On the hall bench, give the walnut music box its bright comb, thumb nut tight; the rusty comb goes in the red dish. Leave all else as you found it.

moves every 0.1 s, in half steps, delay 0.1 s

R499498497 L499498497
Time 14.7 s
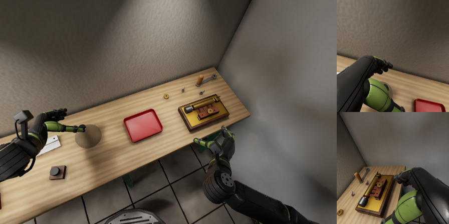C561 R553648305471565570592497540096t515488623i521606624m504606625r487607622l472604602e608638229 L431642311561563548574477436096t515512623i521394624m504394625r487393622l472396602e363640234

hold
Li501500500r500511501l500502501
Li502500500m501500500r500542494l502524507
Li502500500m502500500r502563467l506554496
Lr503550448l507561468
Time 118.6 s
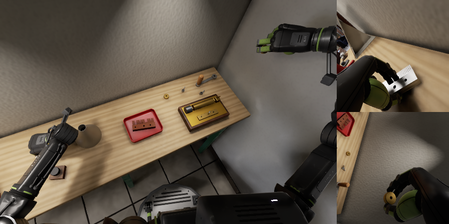C561 R592598365497576565400494502020t515529624i524565625m506564625r490543556l478542551e646614294 L391694303483599499598517505021t515473624i524437626m506436625r490459565l479461559e411643229

Lt502482495i499511497m499509497r500500497l501500497
Lr500500497l501500498
Li498510497m500508497l500500498
Lr500500497l500500498
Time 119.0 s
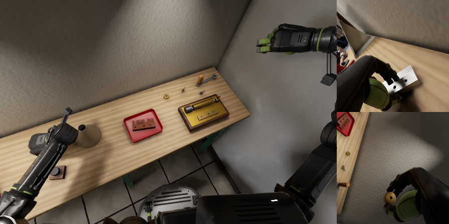C561 R592598365497576565400494502020t515529624i524565625m506564625r490543556l478542551e646614294 L391694303483599499598517505019t515472624i524438626m506437625r490459561l480461556e411643229

hold
Lr499499497l500499498
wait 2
L501496498r500499499l500499499
L501490498
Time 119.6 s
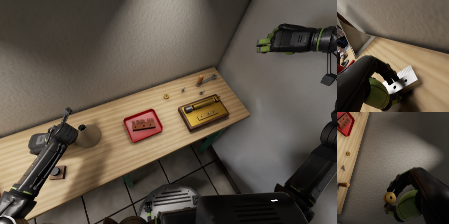C561 R592598365497576565400494502020t515529624i524565625m506564625r490543556l478542551e646614294 L391694303483599499598517505019t515472624i524438626m506438625r490459557l479460552e411643229

L501480498
L501470498t503481494r500499499l500499499
L501460498
L503454499
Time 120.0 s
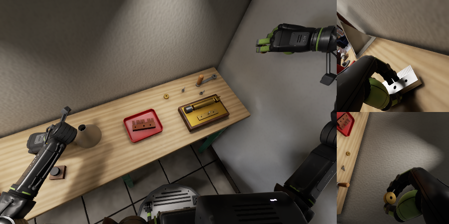C561 R592598365497576565400494502020t515529624i524565625m506564625r490543556l478542551e646614294 L391691303483599499598517505019t515472624i524438626m506438625r490458557l478459551e411643229

L503466499
L503484499
hold
hold
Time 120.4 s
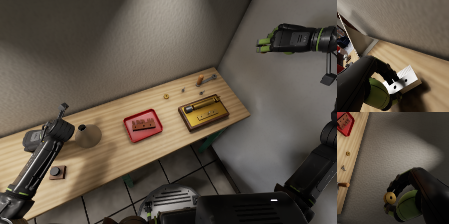C561 R592598365497576565400494502020t515529624i524565625m506564625r490543556l478542551e646614294 L391685303483599499598517505019t516472624i524438626m506438625r490457556l478458551e411642229

L506474499500502500500
L512448501502504501500
L530426506504508501500
L554416509508512498500
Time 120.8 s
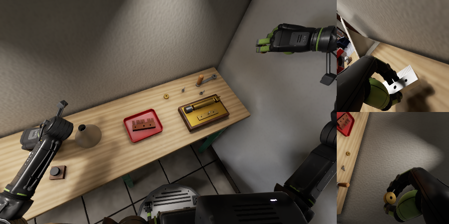C561 R592598365497576565400494502020t515529624i524565625m506564625r490543556l478542551e646614294 L393679303483599500599517503019t516472624i524438626m506438625r490457556l478458551e411642229

L577418515513514499500
L592426518518516498500e504472512
Rt501513496i499491497m501496499 L602438520523520498500e506470513
L609448520527522499500e506472513
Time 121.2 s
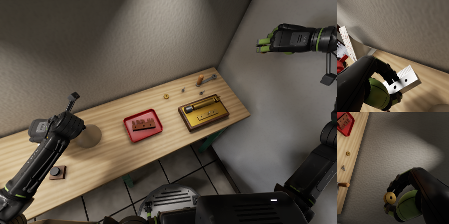C561 R592598365497576565400494502020t515529624i524565625m506564625r490543556l478542551e646614294 L410662308485598513598516493019t516472624i524438626m506438625r490457556l478458551e412637231

L614458520532522499500
L613464522533522501500
L614470523532524502500
L617474523531524504500e516462542
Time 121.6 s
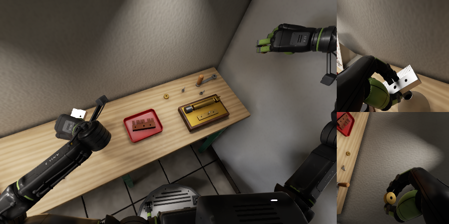C561 R592598365497576565400494502020t514529624i524564625m507564626r490543556l478542551e646614294 L434654314488592538596520481019t516472624i524438626m506438625r490457556l478458551e413631235

L617480523527524506500e522454553
L616482524524524507500e533448565
L618484525519524508500e544446578
L618486525515524510500e559444585
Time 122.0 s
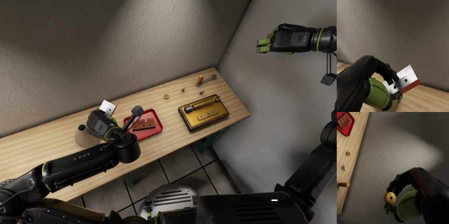C561 R592598365497576565400494502020t514529624i524564625m507564626r490543556l478542551e646614294 L459650320492582557590530469019t516472624i524438626m506438625r490457556l478458551e418622247

L618490525509522511500e575430582
L616490527501522513500e591424573
L616490527496520514500e604422560
Rt503513497m500495498 L616494527491520513500e605438555
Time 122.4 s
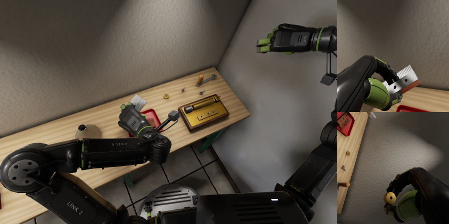C561 R592598365497576565400494502020t514529624i524564625m507564626r490543556l478542551e646614294 L485648327494579561580540456019t516472624i524438626m506438625r490457556l478458551e434607265

L618496528484520513500e600462555
L615498529478520512500e595478552
L614500530475520512500e594488546
L614502530473520511500e594496543
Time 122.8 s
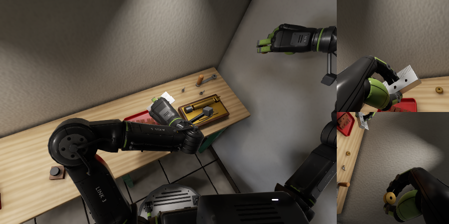C561 R592598365497576565400494502020t515529624i524564625m507564625r490543556l478542551e646614294 L511649333495586551569540440019t516472624i524438626m506438625r490457556l478458551e457597277

L614506530472520510500e593506540
L613510529473518508500e593514538
L614516530474518507500e597524535
L612520531474518507500e593550545
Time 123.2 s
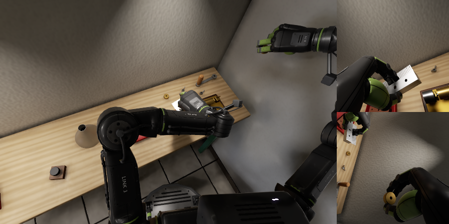C561 R592598365497576565400494502020t515529624i524564625m507564625r490543556l478542551e646614294 L537652340493595532557530423019t516472624i524438626m506438625r490457556l478458551e478598286

L608528529478516504500e590568545
L601538529483514503500e589568535
L584548522489512502500e576568527
L562554515494510501500e553566521
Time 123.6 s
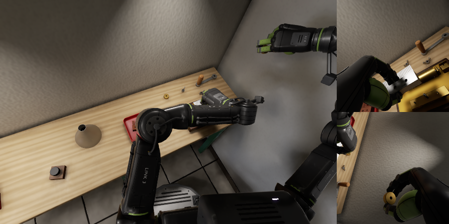C561 R593598365497576565400494502020t515529624i524564625m507564625r490543556l478542551e646614294 L558658345492598518547519414019t516472624i524438626m506438625r490457556l478458551e499610295

L532550507498506499500
L508538503501504498500
L497518501
hold
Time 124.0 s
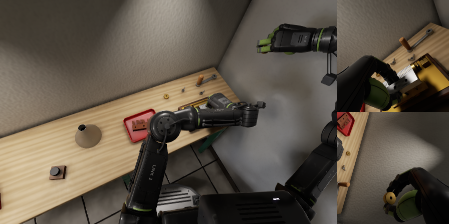C561 R592598365497576565400494502020t515529624i524564625m507564625r490543556l478542551e646614294 L567671348493599515542516411019t516472624i524438626m506438625r490457556l478458551e507621299

hold
hold
hold
Rt503514496 L497496498
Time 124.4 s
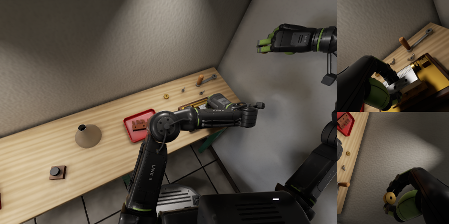C561 R592598365497576565400494502020t515529624i524564625m507564625r490543556l478542551e646614294 L567671348493599515542517411019t516472624i524438626m506438625r490457556l478458551e506621299

L493496496
hold
hold
hold
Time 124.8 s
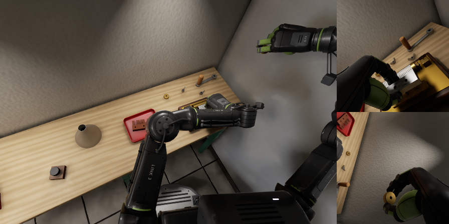C561 R592598365497576565400494502020t516529624i524565625m507564625r490543556l478542551e646614294 L566671348493599515542517411019t516472624i524438626m506438625r490457556l478458551e506621299

L498496499
L497500501499498497500
L498502499
L498504499
L499506497e501518506
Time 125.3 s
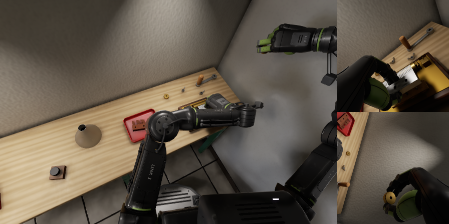C561 R592598365497576565400494502020t516529624i524565625m507564625r490543556l478542551e646614294 L566672348494599515543516411019t516472624i524438626m506438625r490457556l478458551e506622299

L498506496e500524507
L497506498e499516504
L498506496e501510503
L499504497
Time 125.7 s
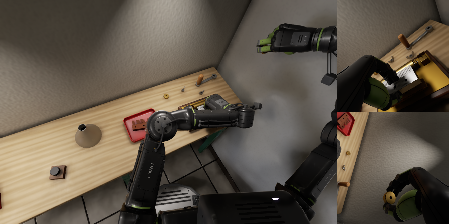C561 R592598365497576565400494502020t516529624i524565625m507564625r490543556l478542551e646614294 L566674348494599515543516411019t516472624i524438626m506438625r490457556l478458551e505626300

L499506497
L499506497
L499506497
L499504497
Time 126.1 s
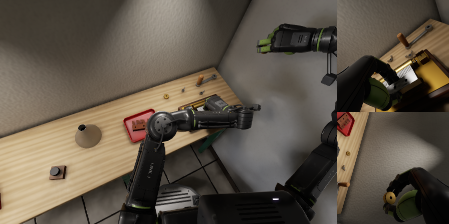C561 R592598365497576565400494502020t516529624i524565625m507564625r490543556l478542551e646614294 L566676348494599515543516411019t516472624i524438626m506438625r490457556l478458551e505627301

hold
L498496496
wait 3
L498496496498502499500
L498500496
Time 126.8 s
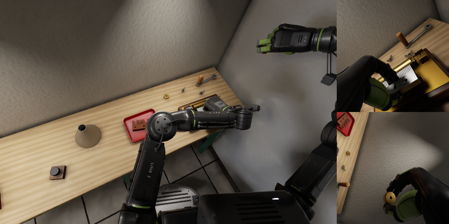C561 R592598365497576565400494502020t516529624i524565625m507564625r490543556l478542551e646614294 L566677348494599515543516411019t516472624i524438626m506438625r490457556l478458551e505628301

L499502494
L501504496
Rt501513496 L501506496t501481494m500507497
L501506496
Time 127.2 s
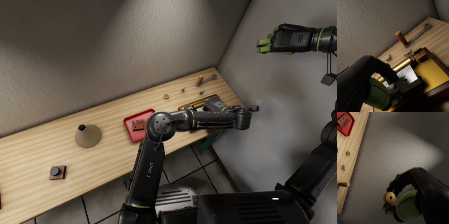C561 R592598365497576565400494502020t516529624i524565625m507564625r490543556l478542551e646614294 L566678348494599514542515411019t516472624i524438626m506437625r490457556l478458551e505628301

L499506494
L499506494
L501506496
L501504496e503514502
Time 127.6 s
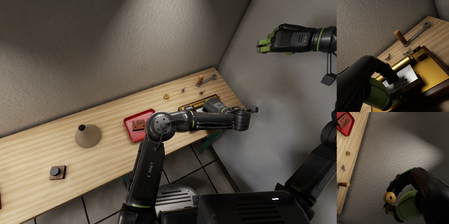C561 R592598365497576565400494502020t516529624i524565625m507564625r490543556l478542551e646614294 L566680348494599514543515411019t516471624i524437626m507437625r490457556l478458551e505629301

hold
hold
hold
Lt500491498i499505499m499504499
L498494496t501500500i500501500m500501500
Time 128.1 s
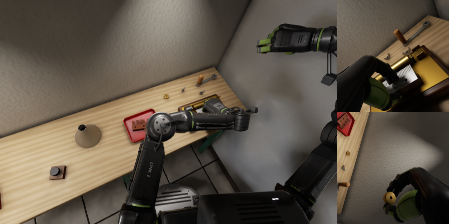C561 R592598365497576565400494502020t516529624i524565625m507564625r490543556l478542551e646614294 L566681348494599514543515411019t516471624i524437626m507437625r490457556l478458551e505631302

L498476496t500502500i500498500m500498500
R496496495 L498454496t500504500i500496500m500496500
R489484491 L492424497502504501500t500510499i500488499m500489499r500501502l500501501
R478474483499496497500 L482404498504508501500t499508500r500503503l500500503
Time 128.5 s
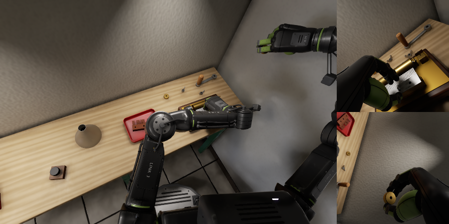C561 R592598365497576565400494502020t516529624i524565625m507564625r490543556l478542551e646614294 L566674348494599514542515410026t516474624i524434626m507433626r490457556l478458551e504629301

R453472466494494494500 L463394497512514501500r500502506l500501503e456440487
R433486453489492491500 L443398496516518501500i500498500r500501504l501502506e431422478
R426526448483488489500 L421410493521520502500m499499500r500500503e405430473
R435570454476484489500 L406426493525522502500r500500502l500500503e385454471
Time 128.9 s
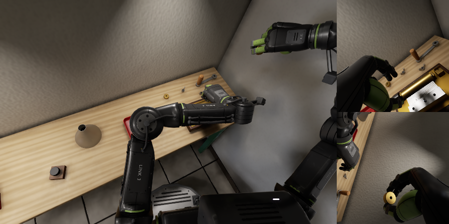C561 R582594357497579561400499497020t516529624i524565625m507564625r490543556l478542551e640609295 L557652348495597524532524408042t515481624i524424626m507425625r490460562l478460556e494615298

R451598470470480487500 L395446495527522503500r500500502l500500502
R464610481466478487500 L385462496527522506500r500500502
R473614487463478487500e490542529 L382478493529522507500r500500502
R479616488462476489500e488544528 L379488491529522507500r500500502
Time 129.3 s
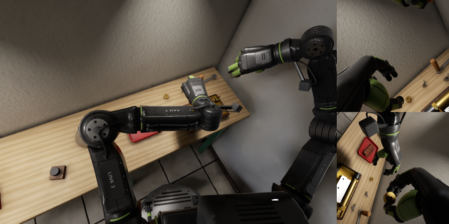C561 R572617351498591540402506481020t516529624i524565625m507564625r490543556l478542551e638615300 L534641348498590544515544412042t515481624i524425626m506425625r490460564l478461559e466610291

R484616492462476492500e487550530 L379500491526520508500
R488618497464476493500e484556531 L379510494523516508500
R491618499470478494500e488558526 L388516495518514509500
R493620500473480497500e487562523 L400520496512510508500
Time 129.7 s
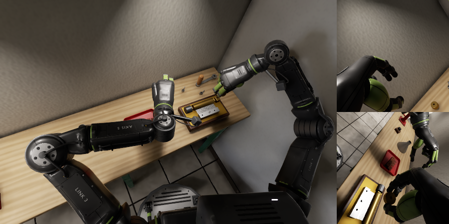C561 R568644348499599513407504462020t516529624i524565625m507564625r490543556l478542551e636626307 L507642347500579561499561421042t515481624i524425626m506425625r490460566l478461559e437618277

R496614499479482498500e492560516 L423518497507506504500
R498606499487486498500e495554511 L446514498503504502500e461538455
R499582497496492499500e502540504 L472508498e479524477
R501560498e504528501 Le493508493
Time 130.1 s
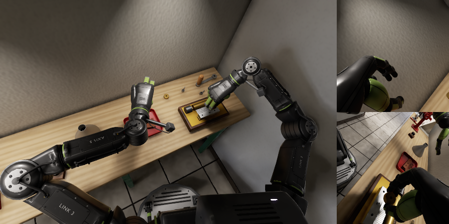C561 R567668348500600500413500451020t516529624i524565625m507564625r490543556l478542551e634639310 L492646347501576565494564424042t515481624i524425626m506425625r490460566l478461559e422628262

R501528498500498500500
R501506498
hold
L499498497
hold
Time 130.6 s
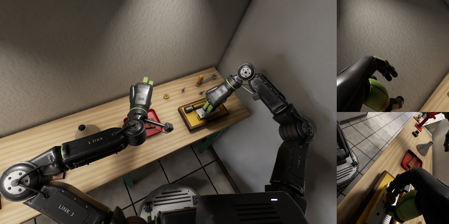C561 R567674348500600500413500450020t516529624i524565625m507564625r490543556l478542551e635642310 L492646347501576565494564424042t515481624i524425626m506425625r490460566l478461559e422629261

R501498498
R503498499
R504500501 L504498498
hold
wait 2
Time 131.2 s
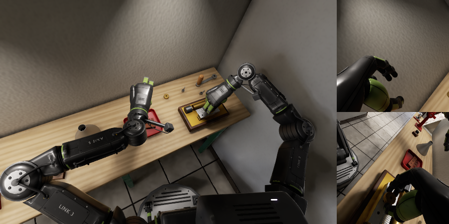C561 R568674348500600500413500450020t516529624i524565625m507564625r490543556l478542551e635643310 L492646347501576565494564424042t515481624i524425626m506425625r490460566l478461559e422629262

hold
Re502478497
Re504462493
Re502460494
Re500462493
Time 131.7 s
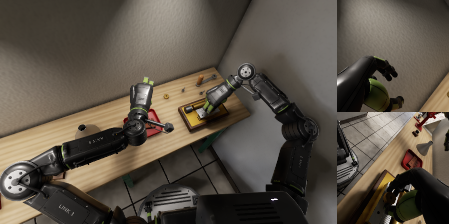C561 R568674348500600500413500450020t516529624i524565625m507564625r490543556l478542551e635638310 L492646347501576565494564424042t515481624i524425626m506425625r490460566l478461559e422629262

R501496498i498492498m499494498e500464493
Re500470493
hold
hold
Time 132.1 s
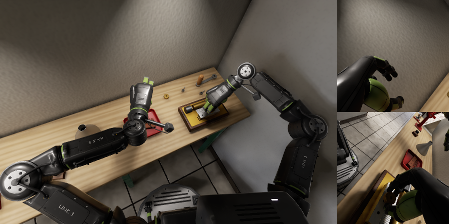C561 R568674348499600500413499450020t516529624i524565625m506563625r490543556l478542551e635631308 L492646347501576565494565424042t515481624i524425626m506425625r490460566l478461559e422629262

hold
R501498498500502500500
R500500500501504498500
R500502500501506498500
R500504500
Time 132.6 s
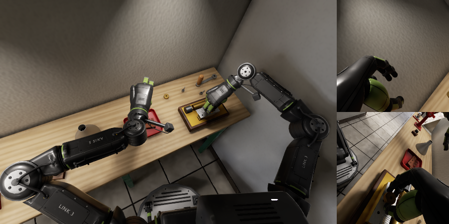C561 R568674348500600500413500451020t516529624i524565625m506563625r490543556l478542551e636630308 L492646347501576565494564424042t515481624i524425626m506425625r490460566l478461559e422629262

R501506498
R501506498
R501506498
R501506498
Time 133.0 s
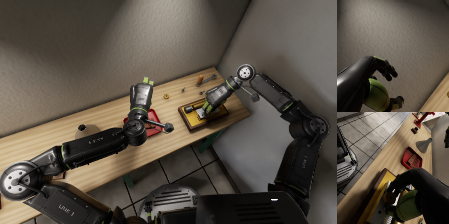C561 R568676348500600500412500453020t516529624i524565625m506563625r490543556l478542551e636631308 L492646347501576565494564424042t515481624i524425626m506425625r490460566l478461559e422629262

R499506497
hold
hold
R500498500501516503500e514492490
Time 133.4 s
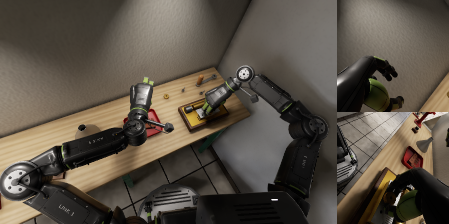C561 R568677348500600500412500453020t516529624i524565625m506563625r490543556l478542551e636632308 L492646347501576565494564424042t515481624i524425626m506425625r490460566l478461559e422629262

R498498499501538503500
R499496497501570503500 L501498498
R499496497499594504500e563480448
R499496497499596504500
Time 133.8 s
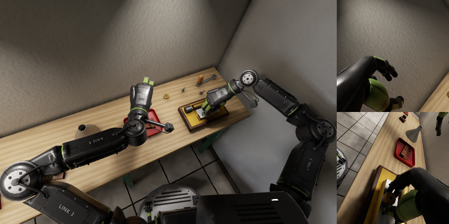C561 R568678348499600500402499480020t516528624i524564625m506563625r490543556l478542551e643630303 L492646347501576565494564424042t515481624i524425626m506425625r490460566l478461559e422629262

R500496500499590504500e530458458
R500496500501582503500e510438463
R499494502501576503500
R499494502501570503500
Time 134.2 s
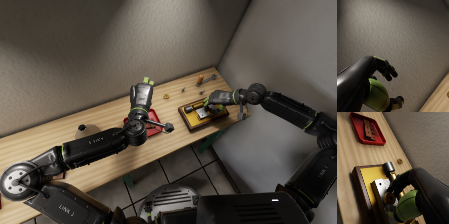C561 R568678348498600501411498546020t515528624i524564625m506563625r490543556l478542551e650620294 L492646347501576565494564424042t515481624i524425626m506425625r490460566l478461559e422629262

R501494503501568503500e479454488
R501496503500572500500e479482506
R501496503500576500500e478504522
R501496503502580501500
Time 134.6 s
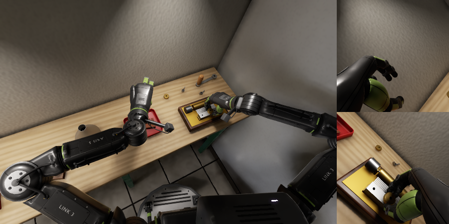C561 R568678348499600502446498584020t515528624i524564625m506562625r490543556l478542551e647612291 L492646347501576565494564424042t515481624i524425626m506425625r490460566l478461559e422629262

R499496502499590502500
R497498498497606501500t500514496i499494498m500497498
R497500498497616501500e390462539
R495500497497618501500
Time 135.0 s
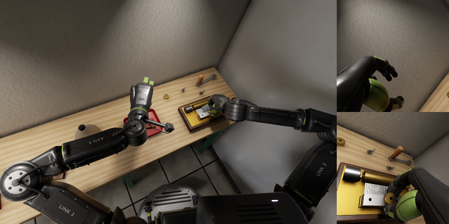C561 R568677348499600502511498599020t514528624i524564625m506563625r490543556l478542551e635607298 L492646347501576565494564424042t515481624i524425626m506425625r490460566l478461559e422629262

R498500496497618501500t504514496m500495498e387488533
R498500496497618501500
R499500497497618501500
R502502501498616503500t505513497e427524526
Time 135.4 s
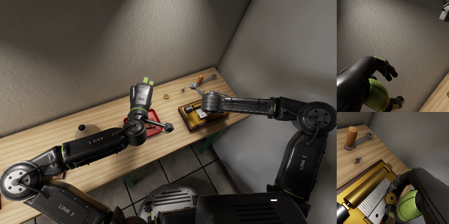C561 R568677348500600502583499555020t513529624i524564625m506564625r490543556l478542551e612604304 L492646347501576564494564424042t515481624i524425626m506425625r490460566l478461559e422629262

R503502499498582503500
R501500498497536501500
hold
Rt506514496
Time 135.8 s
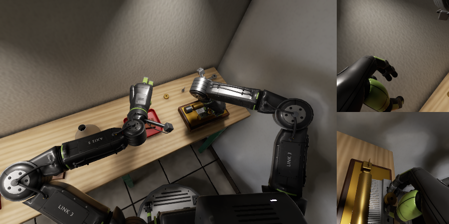C561 R568677348500600501600500500020t513529624i524564625m506564625r490543556l478542551e602607308 L492646347501576565494564424042t515481624i524425626m506425625r490460566l478461559e422629262

Rt506513497
R501500498497496501500t502506499i500497499m500498499
R502498497497488501500t499500500i500501500m500501500
R502496494498456499500t499497500i500503500m500503500
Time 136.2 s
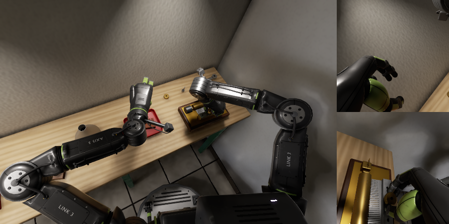C561 R568677348501600501600499501021t513528624i524564625m506564625r490543556l478542551e602607308 L492646347501576565494564424042t515481624i524425626m506425625r490460566l478461559e422629262

R500496493498414499500t500497500i500503500m500504500
R500494493499388497500e570478474
R501494496501382498500t500499500i500501500
R502494497501382498500e599500470
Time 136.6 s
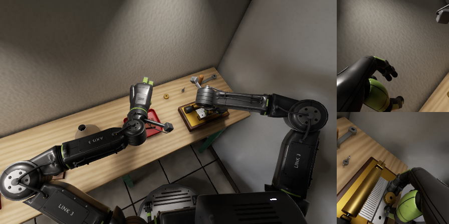C561 R568677347501600501584499554027t513525624i524567625m506568625r490543556l478542551e612604305 L492646347501576564494564424042t515481624i524425626m506425625r490460566l478461559e422629262

R504494501501384498500
R503496502503388499500e611532466
R503498502503390499500m500501500r500498502l500499501
R503496502501400498500t501499500i500501500r500498506l501498505
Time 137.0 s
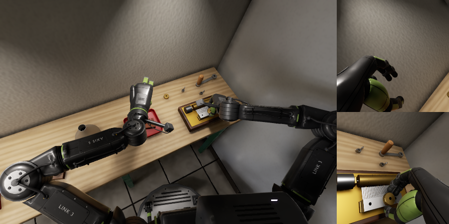C561 R568676348500600502512498599028t513525624i524568625m506568625r490543556l478542551e634607298 L492646347501576565494564424042t515481624i524425626m506425625r490460566l478461559e422629262

R502496501500412500500t502499500r500500505l500499504e562542476
R501498503499420502500m501501500r500500503l500499503
R500500500502422501500r500500502l500500502
R498500499502424501500r500500502e526554505
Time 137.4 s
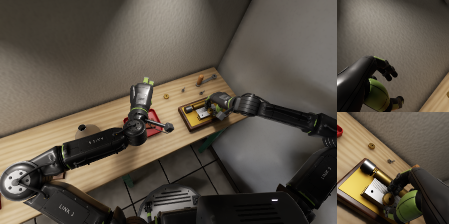C561 R568676348499600502446498584030t515524624i524569625m506569625r490541561l478540555e649616293 L492646347501576565494564424042t515481624i524425626m506425625r490460566l478461559e422629262

R498498499502426501500r500500502l501500502e514572519
R499500497502422501500r500500502e502586530
R501502496500412500500r500500502l501500502e486590539
R501502496501406498500e462582549
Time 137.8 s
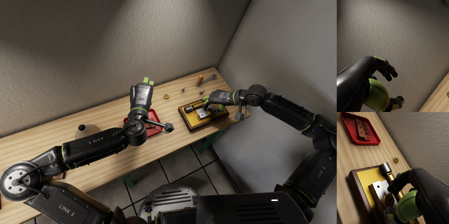C561 R567676348497600501409497541031t515524624i524569625m507570625r490541564l478539557e652631296 L492646347501576564494564424042t515481624i524425626m506425625r490460566l478461559e422629262

R499504497502398497500r500499501
R500504500503392492500r500499501l500500501
R500500500503426495500
R499498497501472498500
